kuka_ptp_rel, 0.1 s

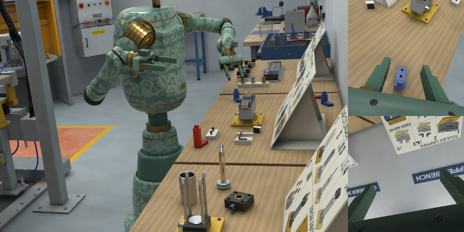R joints -34 18 78 143 -104 63 -38, 278 -479 289, 99 2 -13, -1 100 4, 110. L joints 78 57 -100 134 48 -38 -136, 392 73 116, 38 -69 -61, -88 -47 -2, 52. Torso joints 386. Base. Camera 956 -2127 610, -36 89 -28, 93 35 -9

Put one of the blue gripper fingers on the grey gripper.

R: PTP_REL {A1 0.00, A2 0.09, A3 0.13, A4 0.03, A5 0.02, A6 0.05, A7 0.13}
L: PTP_REL {A1 -0.09, A2 0.58, A3 -1.23, A4 0.01, A5 -0.12, A6 -0.44, A7 0.05}
